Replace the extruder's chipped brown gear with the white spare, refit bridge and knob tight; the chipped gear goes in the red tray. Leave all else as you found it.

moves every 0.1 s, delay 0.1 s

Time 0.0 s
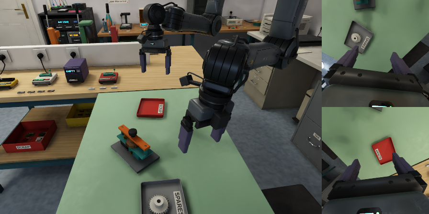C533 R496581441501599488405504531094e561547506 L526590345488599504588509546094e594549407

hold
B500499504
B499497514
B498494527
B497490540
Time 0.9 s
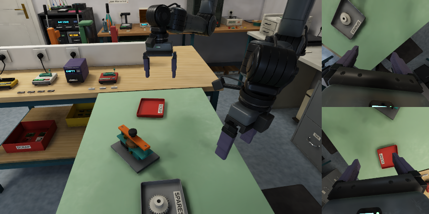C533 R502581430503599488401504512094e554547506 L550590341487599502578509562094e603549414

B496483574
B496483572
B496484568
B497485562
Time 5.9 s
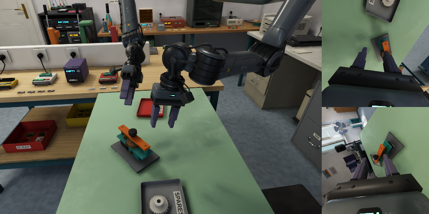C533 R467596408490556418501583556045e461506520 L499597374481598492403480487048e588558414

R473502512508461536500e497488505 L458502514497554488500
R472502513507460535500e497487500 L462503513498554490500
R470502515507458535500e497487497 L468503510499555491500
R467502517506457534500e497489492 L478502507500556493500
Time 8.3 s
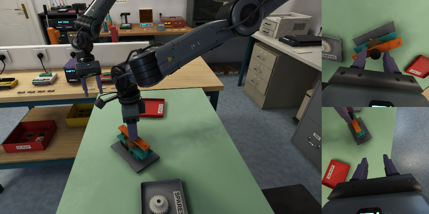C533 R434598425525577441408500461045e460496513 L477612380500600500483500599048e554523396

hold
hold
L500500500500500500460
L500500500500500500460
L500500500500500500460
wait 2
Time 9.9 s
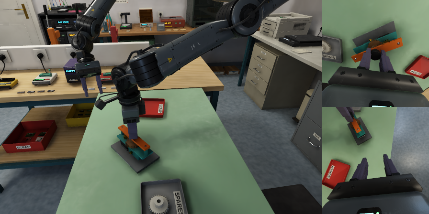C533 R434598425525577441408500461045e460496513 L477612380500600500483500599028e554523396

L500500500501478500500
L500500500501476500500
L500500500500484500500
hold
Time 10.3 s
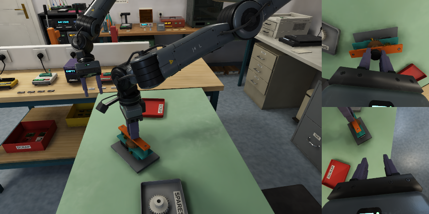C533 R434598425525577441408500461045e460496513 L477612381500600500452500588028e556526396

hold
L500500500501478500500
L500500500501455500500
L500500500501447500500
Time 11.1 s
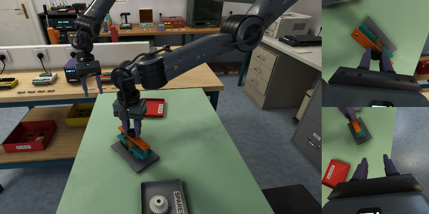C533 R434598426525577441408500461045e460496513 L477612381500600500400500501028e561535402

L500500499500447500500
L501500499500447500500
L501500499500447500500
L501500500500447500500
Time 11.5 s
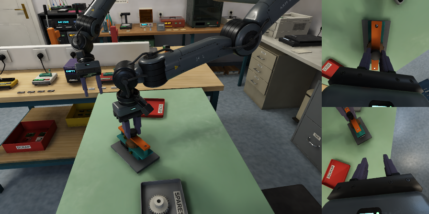C533 R434598426525577441408500461045e460496513 L477612381500600500423500436028e562538406

L501500500500447500500
L501500500500447500500
L501500500500447500500
L501500500500447500500
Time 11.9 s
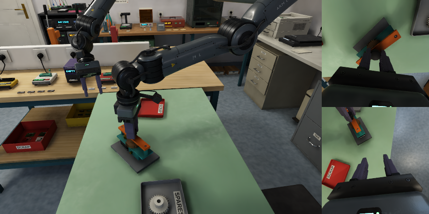C533 R433598425525577441408500461045e460496513 L477612380500600500494500400028e560538410

L501500500500447500500
L502500501500447500500e493494505
L501500501501447500500e497498503
L501500501501447500500e499500500
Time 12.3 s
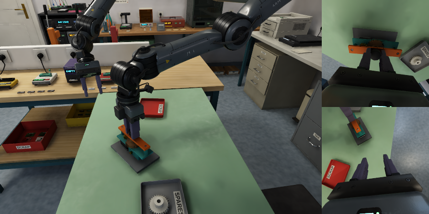C533 R433598425525577441408500461045e460496513 L477612380500600500569500427028e557534413

L501500501501447500500e500500500
L501500501500447500500e501500500
L501500501500447500500e501501500
L501500501500447500500e500501501
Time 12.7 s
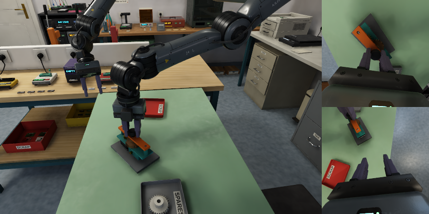C533 R433598425525577441408500461045e460496513 L477612380500600500599500510028e556534413

L500500501500447500500e501502501
L500500501500447500500e500501500
L500500501500447500500e500500500
L500499501500447500500e500499501
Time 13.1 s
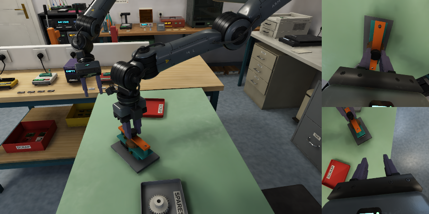C533 R434598425525577441408500461045e460496513 L477612380500600500561500579028e556534413

L500499501500447500500e500500500
L500499501500447500500e501501500
L500499500500451500500e500500500
L500499500500469500500
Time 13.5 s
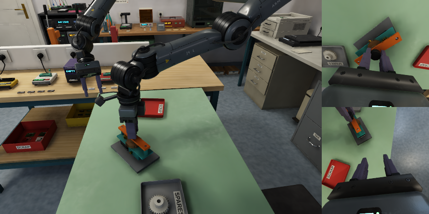C533 R434598425525577441408500461045e460496513 L477612380500600500495500600028e557534413

hold
hold
L500500500500500500500
hold
L500500500500500500510
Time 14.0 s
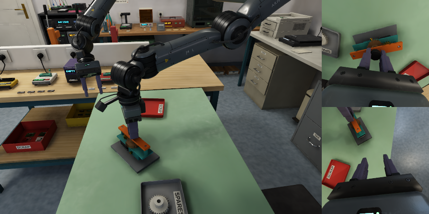C533 R434598425525577441408500461045e460496513 L477612381500600500468500595028e556534413

hold
hold
hold
L500499500500504500500
L500499500500524500500
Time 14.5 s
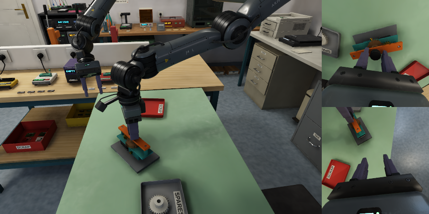C533 R434598425525577441408500461045e460496513 L477612381500600500468500595038e556534413

L500500500500545500500
L500501500500555500500
L500501499500556500500
L500500500501556500500
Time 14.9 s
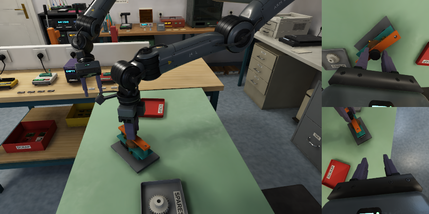C533 R434598425525577441408500461045e460496513 L477612381500600500524500597038e559537411

L500500500501556500500
L500500500500556501500e506502488
L500500500500556501500
L501500500501556500500
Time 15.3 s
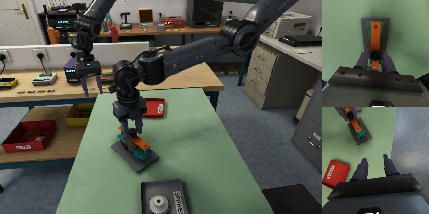C533 R434598425525577441408500461045e460496513 L477612381500600500589500545038e562538407

L500500500501556500500
L499499500500556500500
L500500500500556500500
L500500500501556500500e490482486
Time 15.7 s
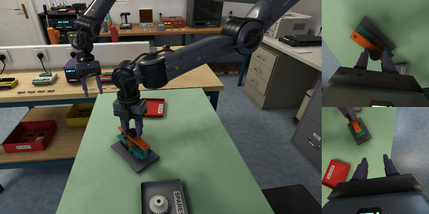C533 R434598425525577441408500461045e460496513 L477612381500600500592500462038e561535402

L500500500501556500500
L500499500500555500500
R500500500 L500500500500555500500
L500500500500556500500
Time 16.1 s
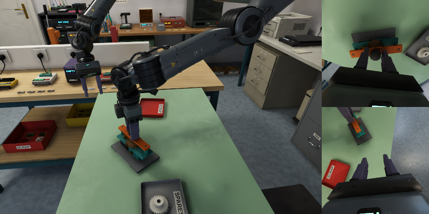C533 R434598425525577441408500461045e460496513 L477612381500600500532500405038e557527397

L500499500500556500500
L500500500500556500500e494489500
L500500500500556500500
L500500501500557500500e499499500
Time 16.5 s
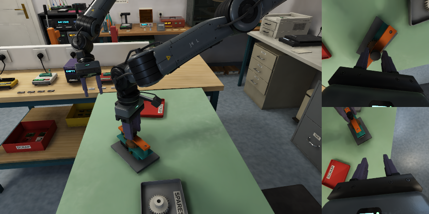C533 R434598425525577441408500461045e460496513 L477611380500600500449500414038e553521396

L499499500500557500500e502504499
L501501500500556500500
L500500500500556501500e500499500
L499499500500557500500e502502500
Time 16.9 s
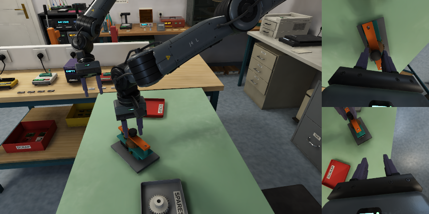C533 R434598425525577441408500461045e460496513 L477612381500600500402500482038e552520396

L500500500500556500500e501501500
L499500500500556501500e500501500
L500500499500557500500e500500500
L500500500500557500500e500500500
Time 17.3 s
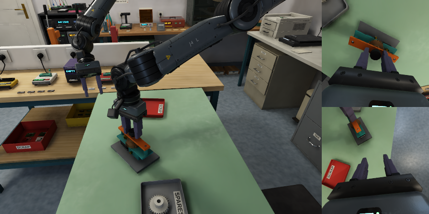C533 R434598425525577441408500461045e460496513 L477611380500600500429500571038e553520396

L500500501500553501500
L500500500500533501500e500500500
L500500499500511500500
hold
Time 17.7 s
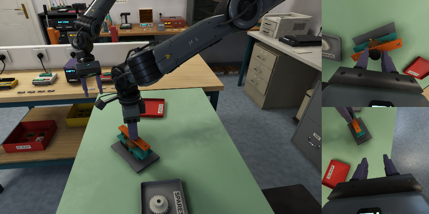C533 R434598425525577441408500461045e460496513 L477611380499600500482500598038e552520396

hold
L500500500500500500462
hold
hold
hold
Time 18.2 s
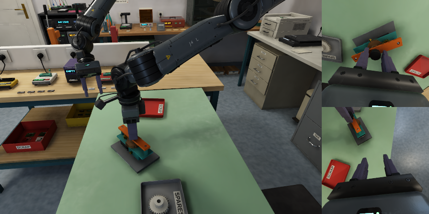C533 R434598425525577441408500461045e460496513 L477612381500600501484499599038e552520396

hold
hold
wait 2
L500500500500477500500
L499500500500455500500
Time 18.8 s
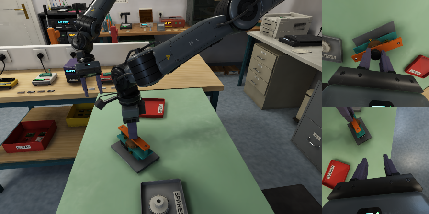C533 R434598425525577441408500461045e460496513 L477612380500600501483499599028e552520396

L499500500500448500500e509516502
L500500500500447500500
L500500500500447499500
L500500500500447499500
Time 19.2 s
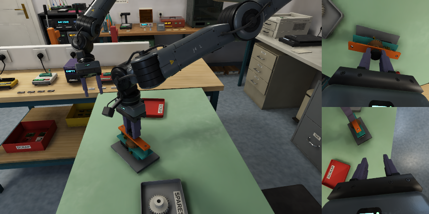C533 R434598425525577441408500461045e460496513 L477612381499600500422499562028e556526396

L500500499500447500500
L500500499500447499500e509518512
L500499499500447499500
L500500499500447499500
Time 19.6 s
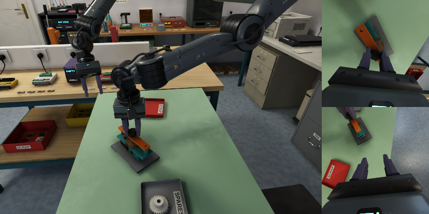C533 R434598425525577441408500461045e460496513 L477612381499600500403499476028e561536402

L501499499500448499500
L501499499501448499500
L501499500501447500500
L501499500501447500500
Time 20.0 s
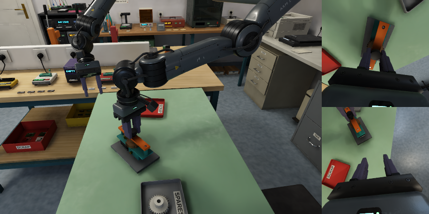C533 R434598426525577441408500461045e460496513 L477612381499600500441500419028e562538406

L501499500501448499500
L501499500501448499500
L501499500501447499500
L501499500501447500500
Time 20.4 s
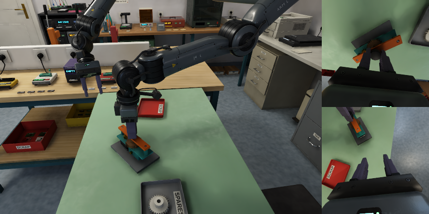C533 R434598425525577441408500461045e460496513 L477611380499600499517500402028e561539410

L501499501501448500500
L501499501501448500500
L501499501501447500500e494493503
L501499501501447500500e499498500
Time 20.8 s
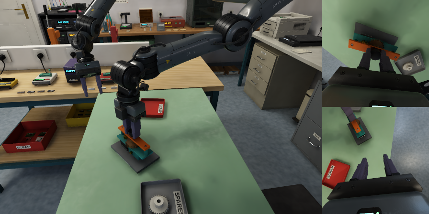C533 R434598425525577441408500461045e460496513 L477611380500600499583500444028e557535413

L501499501501448500500e501501500
L501499501501448500500e500501500
L500499501501448500500e501501500
L500499501501448500500e500500500
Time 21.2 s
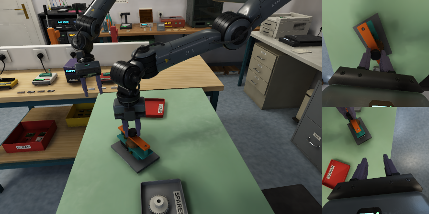C533 R434598425525577441408500461045e460496513 L477611380500600500598500522028e556534413

L500499501500448500500e501501501
L500499501500447500500e501501501
L500499501500448500500e500500501
L500499501500448500500e501500500
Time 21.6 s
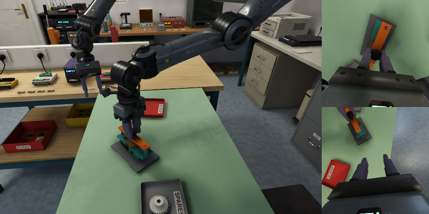C533 R434598425525577441408500461045e460496513 L477611380500600500552500585028e556534413

L500499501500448500500e500500500
L500499500500451500500e500500500
L500499500500470500500
L500499500500490500500
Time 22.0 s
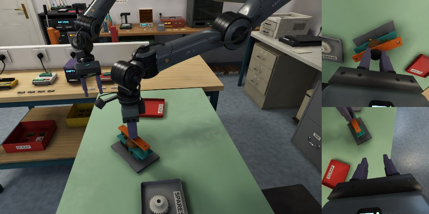C533 R434598425525577441408500461045e460496513 L477611381500600500477500597028e557534413

hold
hold
L500499500500500500510
L500499500500500500509
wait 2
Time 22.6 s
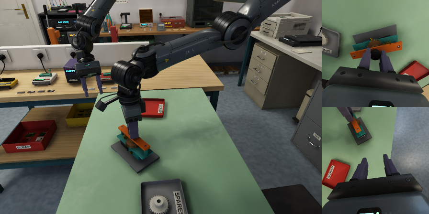C533 R434598425525577441408500461045e460496513 L477611381500600500468500595028e556534413

hold
hold
L500501500500513500500
L500501500500536500500
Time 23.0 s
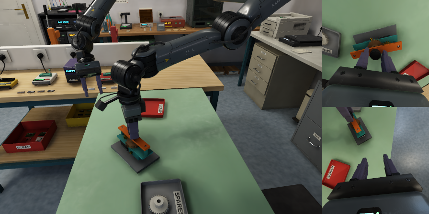C533 R434598425525577441408500461045e460496513 L477611381500600500468500595037e556534413

L500500500500551500500e512512492
L500500500500556500500
L500500500500557500500
L500500500501556500500
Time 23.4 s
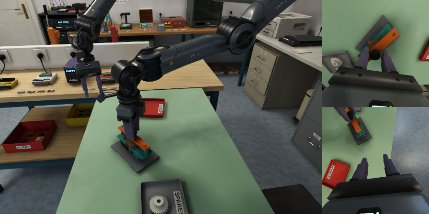C533 R434598425525577441408500461045e460496513 L477611381500600500534500594037e560538410

L500500500501556500500
L500500499500556500500
L500500500500556500500
L500500500501556500500
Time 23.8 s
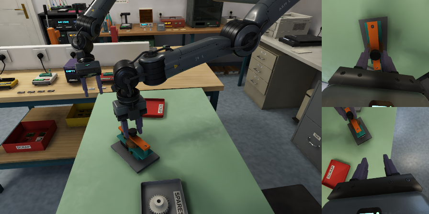C533 R434598425525577441408500461045e460496513 L477611381500600500594500535037e562538406

L500499500501556501500e496489485
L500499500500556501500
L500500499500556500500
L500500501501556500500
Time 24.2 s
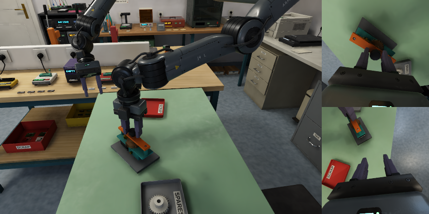C533 R434598425525577441408500461045e460496513 L477611380499600500588500452037e561534401

L499499500501555500500
L500500500500555500500
L500500500500556500500
L500500500500556500500
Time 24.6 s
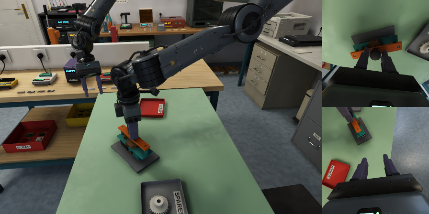C533 R434598425525577441408500461045e460496513 L477611381500600500511500401037e555524396

L500499500500556500500
L500500500500556500500e496494500
L500500500500556500500e500501500
L500500500500557500500
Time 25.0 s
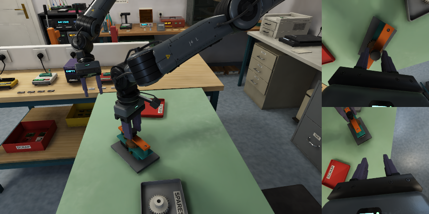C533 R434598425525577441408500461045e460496513 L477611380500600500440500420037e553520396

L500499500500557500500e500500500
L499499500500556501500
L501501500500556501500e501501499
L499500500500557500500e501502501
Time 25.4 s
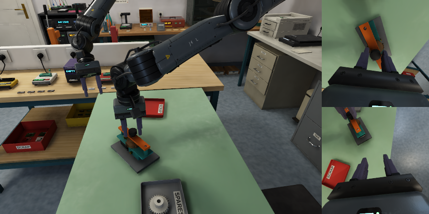C533 R434598425525577441408500461045e460496513 L477611380500600501400500503037e552520396

L500501500500557500500
L500500501500556501500e500500500
L500499499499556501500e502503499
L501501500500557500500e500501500
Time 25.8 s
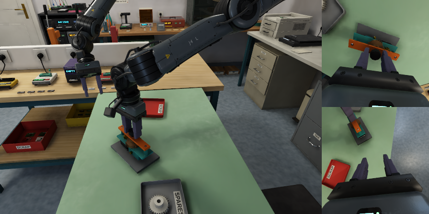C533 R434598425525577441408500461045e460496513 L477611381500600500429499571037e552520396

L500500500500544500500
L499499500500521500500
hold
hold
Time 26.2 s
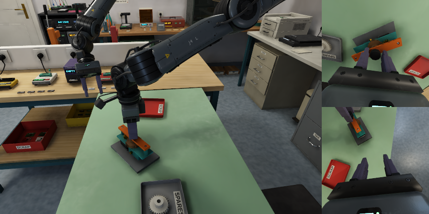C533 R434598425525577441408500461045e460496513 L477611380500600500483500599037e552519396

hold
L500500500500500500463
hold
hold
hold
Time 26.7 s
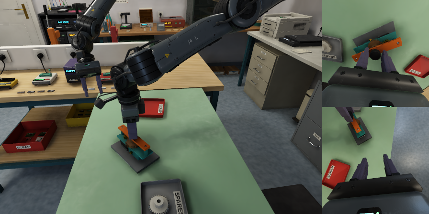C533 R434598425525577441408500461045e460496513 L477611380500600500484500599036e552519396

hold
hold
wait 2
L500500500500477500500
L500500500500455500500
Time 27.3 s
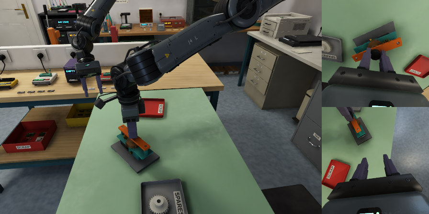C533 R434598425525577441408500461045e460496513 L477611380500600500479500598028e552519396

L500500500500448500500
L500500500500447500500e510517502
L500500500500447500500
L500500500500447500500
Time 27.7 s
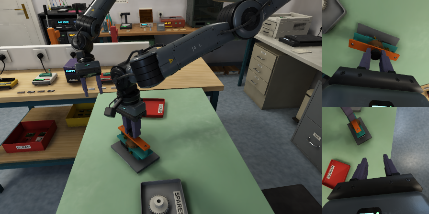C533 R434598425525577441408500461045e460496513 L477611380500600500416500554028e555525396

L500500500500447500500
L500500500500447500500
L500500500500447500500
L500500500501447500500
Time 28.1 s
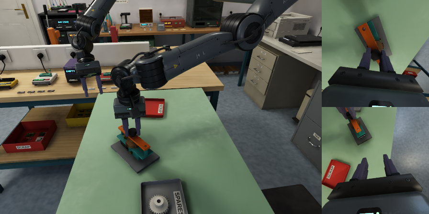C533 R434598425525577441408500461045e460496513 L477611380500600500406499467028e560534400

L500500500501447500500
L501500500500447499500
L501500500500447499500
L501500500501448500500
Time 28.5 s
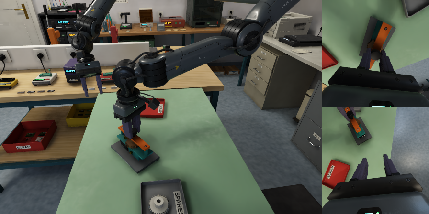C533 R434598425525577441408500461045e460496513 L477611380500600500450500413028e562537404

L501500500501448500500
L501500500501447499500
L501500500501447499500
L501500500501448500500
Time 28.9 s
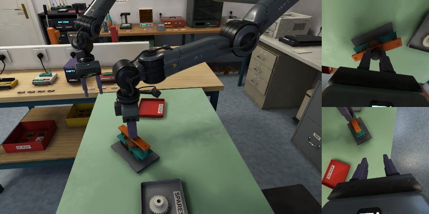C533 R434598425525577441408500461045e460496513 L477611380500600500528500404028e562539408

L501500500501448500500
L501500500501447500500e487488509
L501500501501447500500e488489508
L501500501501448500500e495495503
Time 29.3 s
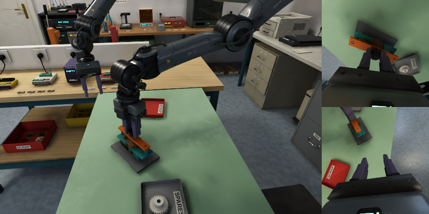C533 R434598425525577441408500461045e460496513 L477611380500600499588500453028e558536412

L501500501501448500500e499499500
L501500501501447500500e501501500
L500500501500448500500e501502500
L500500501500448500500e501501500
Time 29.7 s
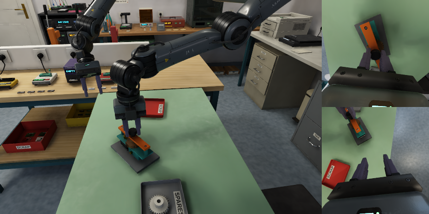C533 R434598425525577441408500461045e460496513 L477611380500600500591500540028e556534413

L500500500500448500500e501500500
L500500500500448500500e500499501
L500500500500447500500e501501501
L500500500500447500500e501501501
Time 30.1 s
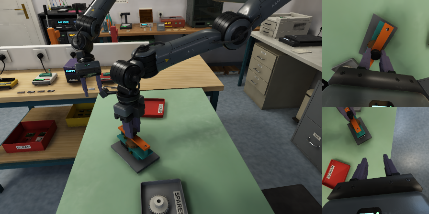C533 R434598425525577441408500461045e460496513 L477611380500600500544500590028e556534413

L500500500500447500500e501501501
L500500500500451500500e501501500
L500500500500470500500
L500500500500489500500
